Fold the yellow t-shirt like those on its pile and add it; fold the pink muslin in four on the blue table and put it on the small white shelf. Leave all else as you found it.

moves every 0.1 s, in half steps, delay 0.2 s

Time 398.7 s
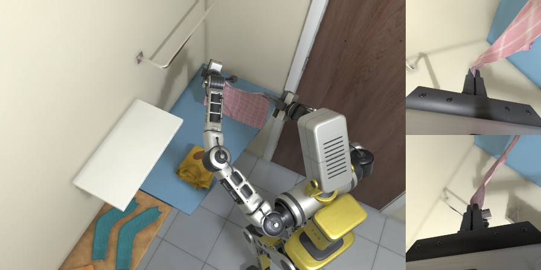C560 R562797472433523571465574443002e624841470 L505798509489554583466577446002e511787393

R492500491500498500500 L487500487500496500500 B501500487
R486500490501496502500 L481498482500496500500e490490481 B502500485
R483500489500494500500 L476500478498496501500 B502500483
R481500486500494500500 L472500475500494500500 B502500481
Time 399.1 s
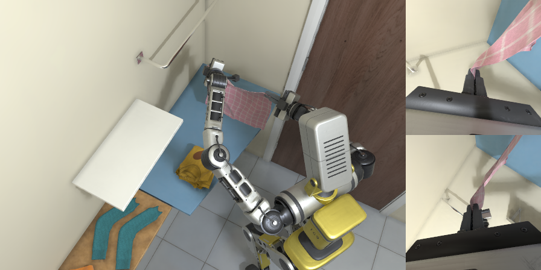C560 R563797473435523572464574443002e626841469 L508798510490554583466577446002e510787395

R477498484500494500500 L470500472500494500500 B502500480
R475500483500492500500 L466500470500494500500 B503500479
R473500484500492500500 L462502468500492500500 B503500477
R471502481500492500500 L461500466500492500500 B503500476
